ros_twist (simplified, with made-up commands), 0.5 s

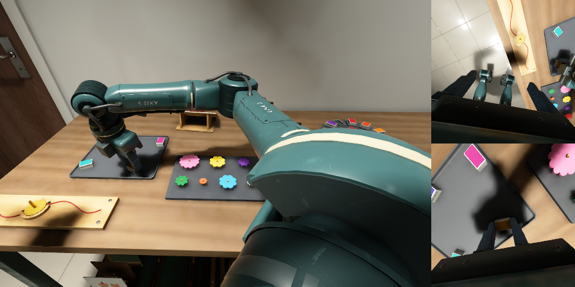R 502 -256 25, 1 -16 -99, -100 -10 1, 31. L 462 4 225, 0 0 -100, 0 -100 0, 110. Base. Head -54 37. Camera 81 -70 397, 47 -65 -60, -81 -59 0

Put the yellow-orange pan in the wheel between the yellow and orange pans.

right_twist: {linear: {x: -0.036, y: -0.037, z: 0.087}, angular: {x: 0.00, y: 0.00, z: 0.02}}
right_gripper: {position: 0.028}
left_twist: {linear: {x: 0.000, y: 0.000, z: 0.000}, angular: {x: 0.00, y: 0.00, z: 0.00}}
left_gripper: {position: 0.110}
cmd_vel: {linear: {x: 0.000, y: 0.000}, angular: {z: 0.000}}
head: {pan: 0.00, tilt: 0.00}
